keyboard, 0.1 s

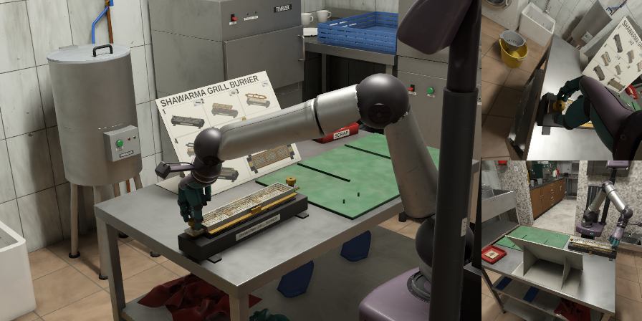R -137 661 1354, 1 100 -1, -42 1 91, 32, tips 15 23 124, 24 70 125, 7 70 125, -10 40 66, -21 39 59. Base. Camera 751, -2 36 93, 100 5 0

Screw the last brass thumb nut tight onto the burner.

> q8 x1
